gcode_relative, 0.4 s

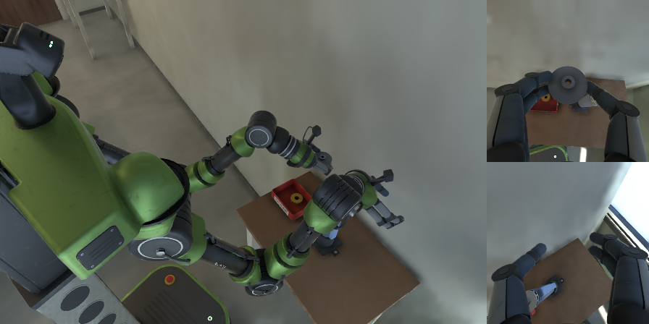R 517 -530 1090, 51 -57 -64, -74 -67 1, 66, tips 0 -42 146, 12 41 147, -12 41 147. L 561 -310 1067, 70 -22 -68, -31 -95 -1, 47, tips 0 33 145, 12 -31 146, -12 -32 146. Camera -57 -580 1797, 48 45 -75, 65 -76 -4

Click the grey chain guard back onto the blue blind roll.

T1 G91 G1 X-2.6 Y-15.7 Z2.2 A-0.1 B-0.5 C1.8 S65.8
T2 G91 G1 X-17.1 Y-55.0 Z-38.4 A0.1 B0.2 C-0.1 S32.2
